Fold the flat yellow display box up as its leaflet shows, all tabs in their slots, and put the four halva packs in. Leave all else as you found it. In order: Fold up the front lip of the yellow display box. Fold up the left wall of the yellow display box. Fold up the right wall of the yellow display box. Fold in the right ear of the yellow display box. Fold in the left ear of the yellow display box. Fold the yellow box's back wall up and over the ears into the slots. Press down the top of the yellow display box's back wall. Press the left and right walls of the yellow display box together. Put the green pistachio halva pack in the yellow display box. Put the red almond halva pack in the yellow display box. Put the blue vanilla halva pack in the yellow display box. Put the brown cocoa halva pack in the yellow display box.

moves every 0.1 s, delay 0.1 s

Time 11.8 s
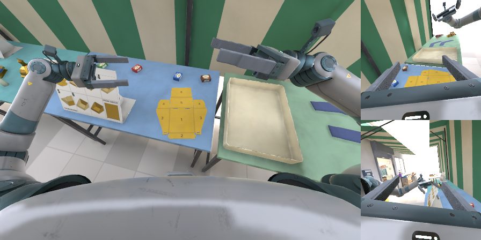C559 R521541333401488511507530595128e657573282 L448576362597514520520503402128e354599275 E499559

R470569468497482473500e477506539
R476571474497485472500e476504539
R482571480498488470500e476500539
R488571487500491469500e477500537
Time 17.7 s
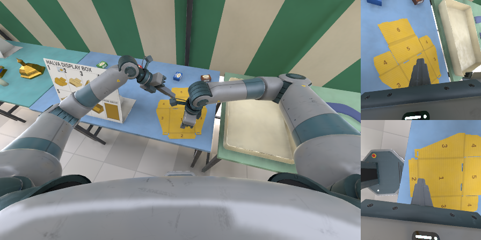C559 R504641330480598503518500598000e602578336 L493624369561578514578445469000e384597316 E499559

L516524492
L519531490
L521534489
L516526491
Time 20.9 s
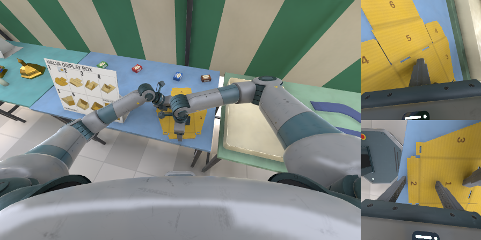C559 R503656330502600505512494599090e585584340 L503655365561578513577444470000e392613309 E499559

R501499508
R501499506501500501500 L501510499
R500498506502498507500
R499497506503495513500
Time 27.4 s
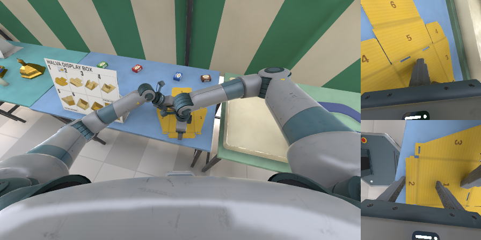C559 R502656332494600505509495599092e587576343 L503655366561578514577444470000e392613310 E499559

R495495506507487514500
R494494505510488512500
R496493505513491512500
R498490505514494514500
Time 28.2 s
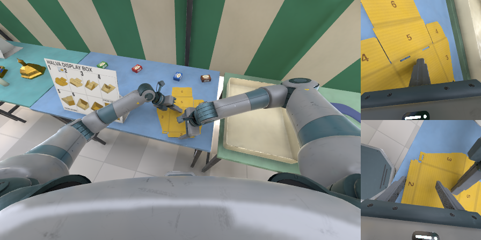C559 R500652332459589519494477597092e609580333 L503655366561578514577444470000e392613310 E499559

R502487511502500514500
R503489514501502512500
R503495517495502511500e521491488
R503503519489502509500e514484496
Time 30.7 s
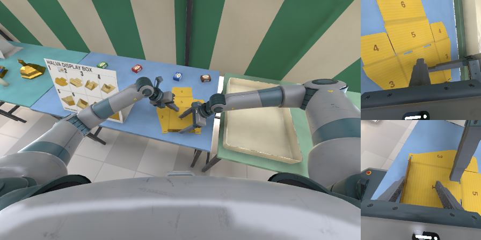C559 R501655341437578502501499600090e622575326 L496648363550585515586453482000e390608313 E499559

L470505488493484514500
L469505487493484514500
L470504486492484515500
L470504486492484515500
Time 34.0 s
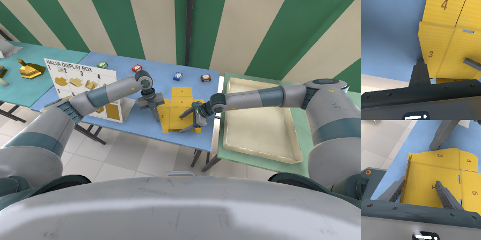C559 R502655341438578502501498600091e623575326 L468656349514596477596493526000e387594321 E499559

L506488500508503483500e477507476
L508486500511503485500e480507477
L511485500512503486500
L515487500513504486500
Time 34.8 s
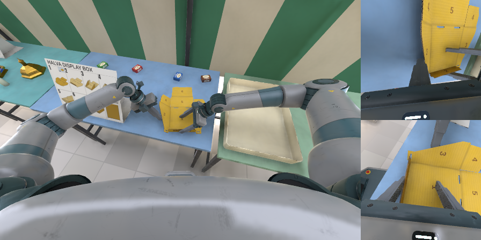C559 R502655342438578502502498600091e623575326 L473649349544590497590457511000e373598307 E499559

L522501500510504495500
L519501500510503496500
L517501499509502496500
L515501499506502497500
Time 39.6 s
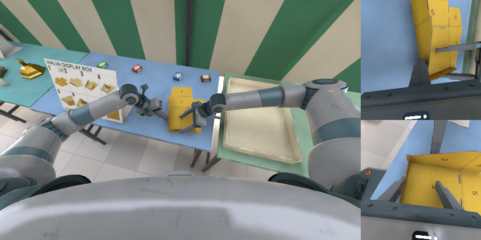C559 R501655341438578502502498600091e622575326 L481649349548587510587452498000e374602304 E499559

R499478493 L500467499503503501500
R502460494497500499497 L507473497505506501500
R511457497498501499500e513470500 L514481494509511501500
R522469498498503499490e518474493 L519488493512514502500
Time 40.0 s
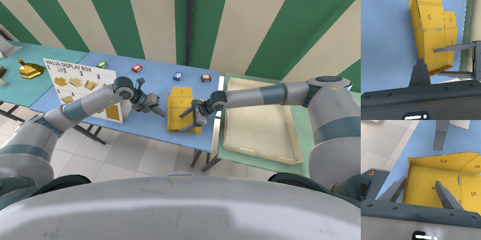C559 R501649339438579500502501600088e623571325 L479639348547588511588453495000e372597305 E499559

R527485501497509497500 L522493493514516502500
R527494504497515495491 L523497494515517502500
R524499506496518494500 L522500494515517502500
R521501507496520493490 L521500494515516501500
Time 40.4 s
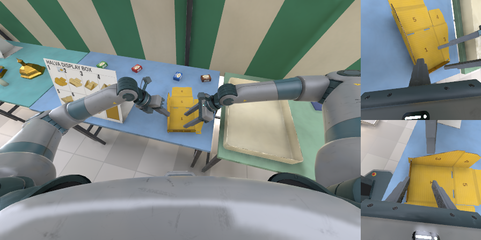C559 R509641340441581503511504599069e629565322 L486636346547587516586458472000e376598309 E499559

R519501506496520493500 L520500494514515501500
R519501506496520493490 L520500493514515501500
R519501505496520493500e502500498 L520500493514515502500e510502507
R520502506496520493491 L521500493514515502500
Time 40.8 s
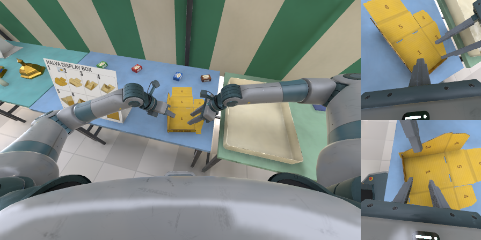C559 R516642342450585512534507594049e632566320 L493636345550584521579466450000e380600311 E499559

R519501506497520493500 L522501493514516501500
R519501505497520493490 L522503493514516501500
R519501505496520493500 L519506494513515501500
R519501505496519493491 L517509494511513501500
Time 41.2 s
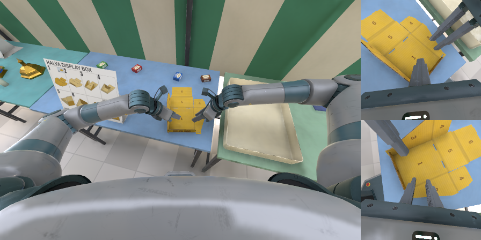C559 R523642345460590519556507583030e632567319 L500637342552581526569477431000e383601313 E499559

R519501504496519493500e495498505 L512515496508509501500
R518501504496519493490e495497506 L507522497505506501500
R517501503497518494500 L503530498503503500500
R516501503497518494489 L501534498
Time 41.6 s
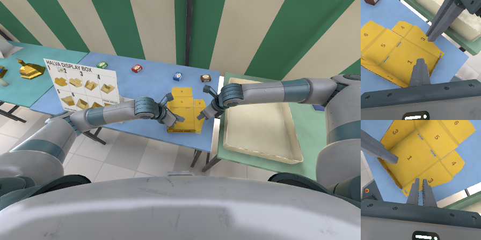C559 R530643346472594522574506567011e631566320 L505642341555579527560486421000e386605312 E499559

R514502502496518495500 L500529499
R513502502496518495500 L499521499
R512503501496519495500 L499515499
R511504501496519496500 L499512499
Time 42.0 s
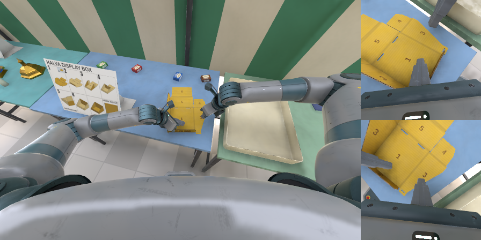C559 R535644348483596523587504549000e630567322 L506652341555579528559487420000e386609308 E499559

R510505500495520496500e491503507 L500511499e500502498
R509505500495521497500e490502507 L500510499
R507506499495522497500 L500510499
R507507500495522497500
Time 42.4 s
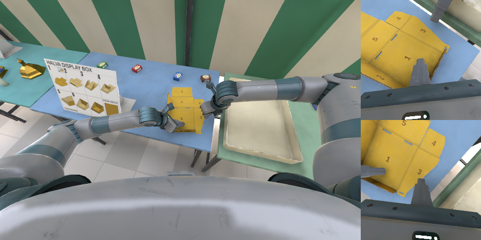C559 R539645348492598520596502527000e627568324 L506655341556578528558487420000e385610307 E499559

R506507499495523498500
R505507498495523498500
R504507498495523498500
R503507498495522498500
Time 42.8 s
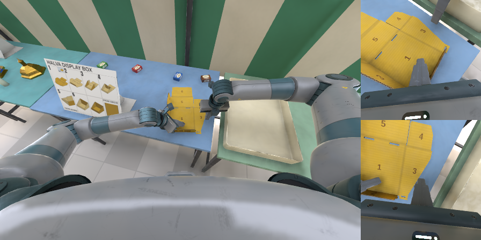C559 R541648348500599515600500500000e624571326 L506655342556578529558487420000e385610307 E499559

R503507498495521499500
R503507497496521499500
R503508497496521499500e494506502
R502509498495520499500
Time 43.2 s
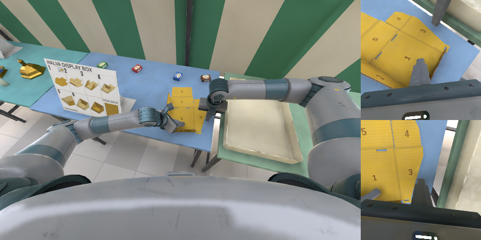C559 R542650347504600509597498475000e622574326 L506655342556578529558487420000e385610307 E499559

R502510498496517499500
R501510498497512500500
R499512499498507500500
R498513500498503500500
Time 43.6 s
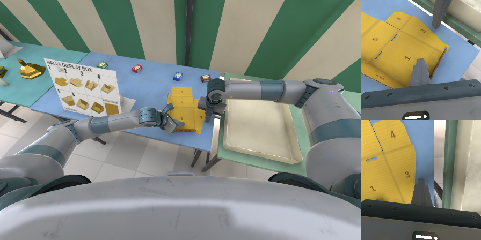C559 R543654347507600503589495455000e620576327 L506655342556578529558487420000e385610307 E499559

R498510500
hold
R500502499
hold
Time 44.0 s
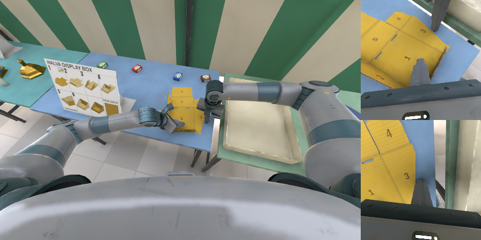C559 R542657347507600501588494453000e619578327 L506655342556578529558487420000e385610307 E499559

L500510499
hold
R498502500
R495501501
R493501502500499501500
R490501502500499501500
R492500501
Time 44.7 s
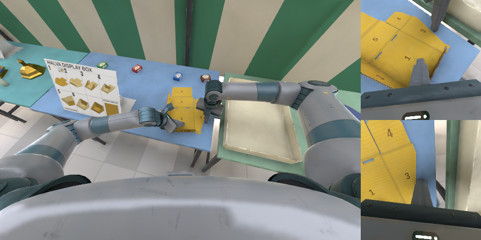C559 R541657347507600500588494453000e618578328 L506655342556578529558488420000e385610307 E499559

R494500500
R494500500497499503500
R495499500491498506500
R495498500485496509500
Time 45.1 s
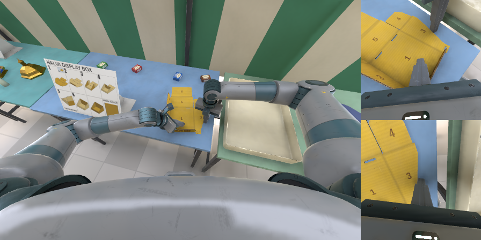C559 R540657347507600499588493454000e617579328 L505655342556578529558488420000e385610307 E499559

R495497500483493511500
R495497501486490514500
R495498502491488516500
R495497502497488518500
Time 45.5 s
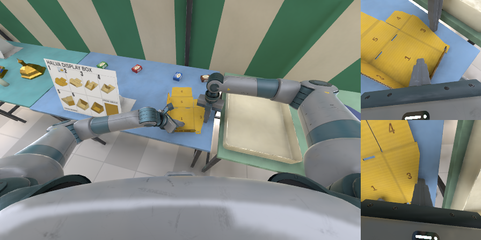C559 R540657347498598481592495461000e618578327 L505655342556578529558488420000e385610307 E499559

R496495502501491519500
R495492501504493519500 L500510499
R495489500506496517500
R493486500509497516500
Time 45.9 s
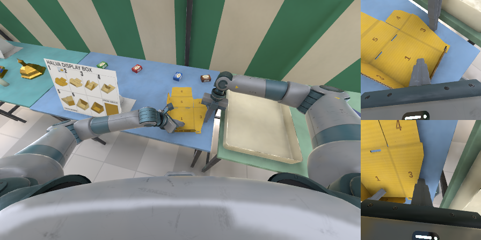C559 R540656348480596478595513472000e626579321 L505655342556578529558487420000e385610307 E499559

R490485500512497514500
R487485500514497514500
R483488500514496515500e518502480
R480491500513495514500e514503484
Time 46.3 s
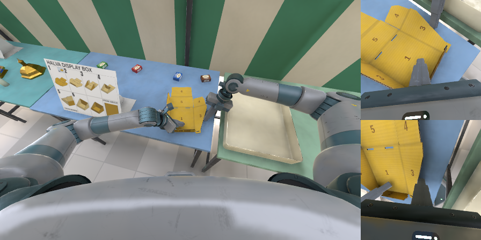C559 R538652348466593489592531478000e634579313 L505655342556578529558488420000e384610307 E499559

R477495499512495511500
R475499499512495508500
R476501500511496505500
R479501500510497504500
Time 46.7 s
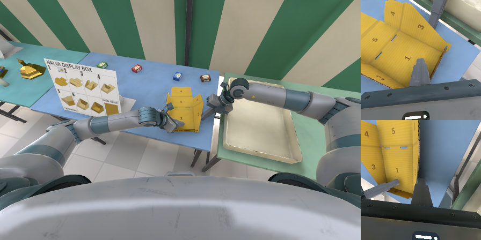C559 R532649348454589502588546489000e637581309 L505654342556578529558488420000e385610307 E499559

R482501500509497503500
R484501499508498503500
R485500499506498502500
R488501499
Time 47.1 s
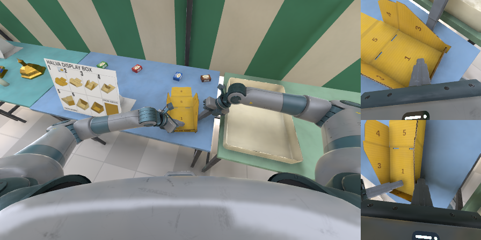C559 R527650349452587509587549496000e637583308 L505654342556578529558488420000e385610307 E499559

hold
R494501499500499501500
hold
hold
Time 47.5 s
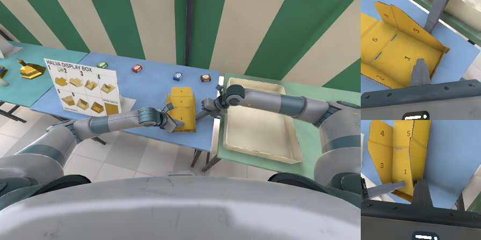C559 R525649349451586511587550499000e636584309 L505654342556578529558488420000e385610307 E499559

hold
hold
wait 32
R506499500500500498500
R515498503500500494514
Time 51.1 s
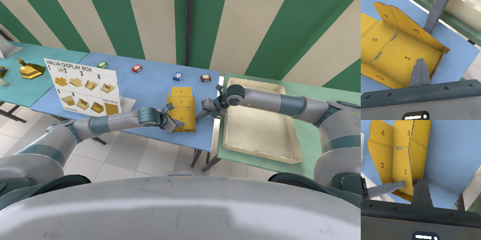C559 R525649349451586511587550499000e636584309 L505654342556578529558488420000e385610307 E499559

R519497513498499489510
R518497524497499485520
R514496535496499482500e471481538
R512498538496499480512
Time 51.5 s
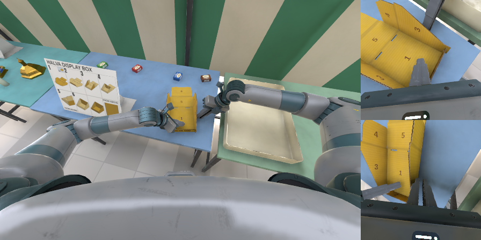C559 R530649353460591509591541498018e634581312 L505654342556578529558488420000e385610307 E499559

R512497540496499478500
R512497541496499478511
R512496543496499479500
R512496545496499482516
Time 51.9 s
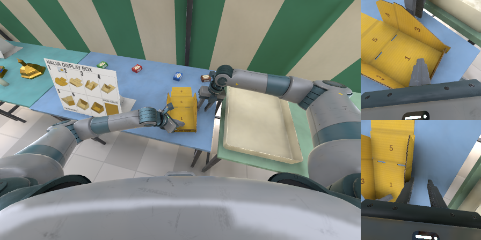C559 R535648366483598504598517498041e622575326 L506655342556578529558487420000e385610307 E499559

R509497545498500488500
R502498542499500493503
R486499528
R470499514
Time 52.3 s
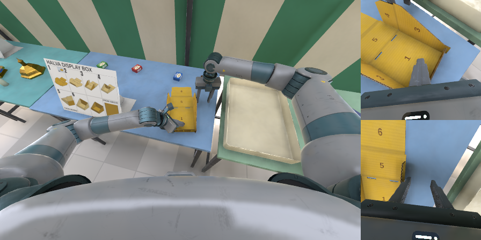C559 R538648381499600499600501498059e609571335 L506655342556578529558487420000e385610307 E499559

R462500498
R463500488501500500504
R471500478
R479500471501500501492
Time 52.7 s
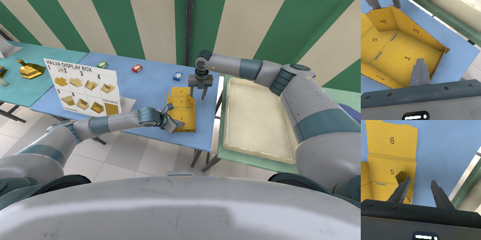C559 R527647383500600499600500499063e599571340 L506655342556578529558487420000e385610307 E499559

R487500465e503502498
R495501463500500500460
R500500464500500500460
R505501467499500500485
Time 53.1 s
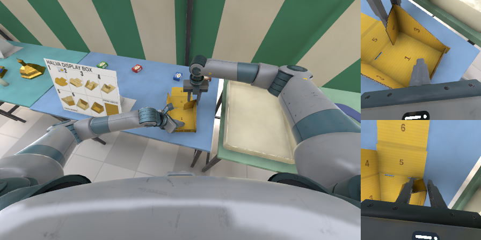C559 R522647373500600501600500499027e599572339 L506655341556578529558487420000e385610306 E499559

R504501477
hold
hold
hold
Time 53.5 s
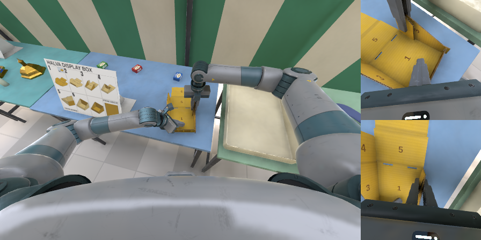C559 R523648365500600500600500499012e603573338 L506655341556578529558487420000e385610307 E499559

R500499499
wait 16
R500497500500500500503
R500491500
R500471500
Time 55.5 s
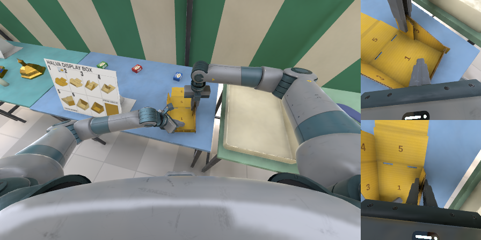C559 R523648364500600500600500499016e603573337 L506655341556578529558487420000e385610306 E499559

R497453501500500500506
R484453505
R467466510500500500508
R450482515
